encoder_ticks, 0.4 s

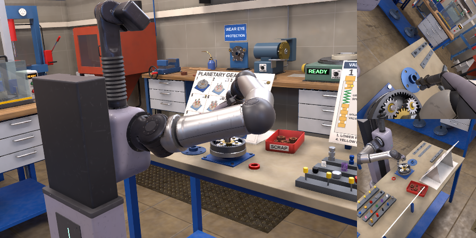R joints 133 72 63 116 -45 -72 -49, 383 -147 914, 0 -1 -100, 1 100 -1, 81, tips 13 -10 103, 20 89 104, 5 89 105, -8 34 55. Torso joints 606. Base. Camera -599 -863 1268, 71 66 -24, 67 -74 -6
3564,2862,2763,3368,1533,1227,1486,81,13,-10,103,20,89,104,5,89,105,-8,34,55,606,0,0,2048

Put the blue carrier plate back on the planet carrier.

3583,2820,2777,3382,1524,1276,1598,51,13,8,104,20,70,106,6,70,105,-8,34,54,606,0,0,2048
